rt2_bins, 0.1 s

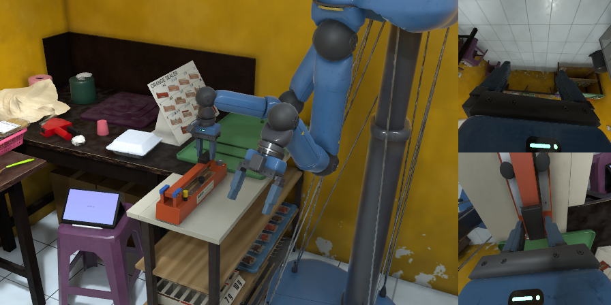R 504 8 130, 0 0 -100, 98 -17 0, 42. L 228 544 298, 23 52 -82, -91 41 0, 94. Base. Camera 38 1522 932, 22 -87 -45, -97 -25 2

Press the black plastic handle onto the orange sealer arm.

0 124 126 138 131 124 128 141 128 128 128 128 128 128 0 128 128 128
